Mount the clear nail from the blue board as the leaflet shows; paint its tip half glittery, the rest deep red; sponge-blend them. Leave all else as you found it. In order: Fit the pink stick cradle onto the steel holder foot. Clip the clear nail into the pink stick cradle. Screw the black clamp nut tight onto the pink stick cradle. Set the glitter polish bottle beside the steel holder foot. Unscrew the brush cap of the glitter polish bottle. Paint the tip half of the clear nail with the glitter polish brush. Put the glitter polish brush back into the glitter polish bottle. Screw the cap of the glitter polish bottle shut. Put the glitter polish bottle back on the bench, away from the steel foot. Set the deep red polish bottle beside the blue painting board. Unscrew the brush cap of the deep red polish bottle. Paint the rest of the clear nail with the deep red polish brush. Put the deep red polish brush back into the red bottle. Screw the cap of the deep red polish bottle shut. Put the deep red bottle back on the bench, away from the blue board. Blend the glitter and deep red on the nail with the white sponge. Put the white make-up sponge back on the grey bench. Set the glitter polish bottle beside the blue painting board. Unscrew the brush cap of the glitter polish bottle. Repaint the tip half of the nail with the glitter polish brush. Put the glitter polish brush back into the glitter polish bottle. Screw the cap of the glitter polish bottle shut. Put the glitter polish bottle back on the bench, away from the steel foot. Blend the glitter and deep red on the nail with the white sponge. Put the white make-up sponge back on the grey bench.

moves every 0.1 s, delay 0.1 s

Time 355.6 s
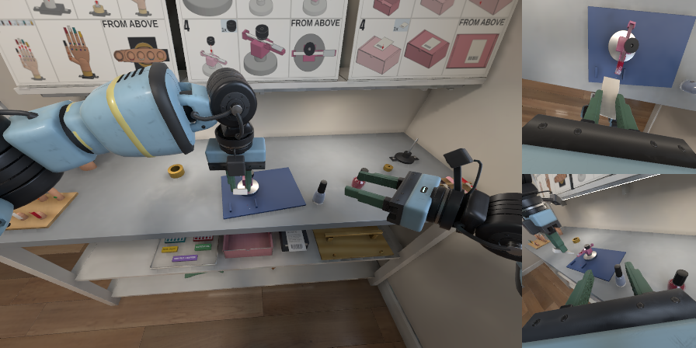C543 R551572319434531568572500570057e636581227 L488582322499600503600501503024e417535291 E499543

L458504499514497501500
L457508503516497501500
L457512508517496501500e459503479
L458514513518496502500
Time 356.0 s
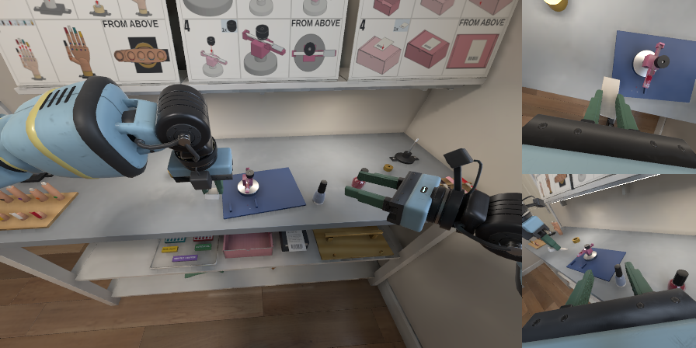C543 R551572319434531568572500570057e636581227 L469585322498597526600501507024e399536285 E499543

L459515515519496502500
L459516515519496502500
L460516514519496502500
L464515512518496503500
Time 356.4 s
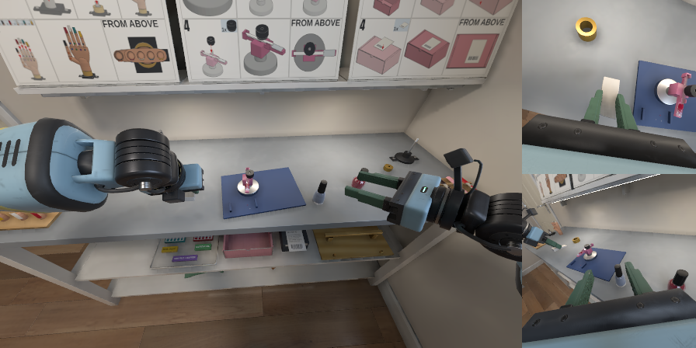C543 R551572319434531568572500570057e636581227 L451592328493586551599500513024e384540275 E499543

L474515508512497502500
L485515505506499501500e491506491
L493516503
L498516501
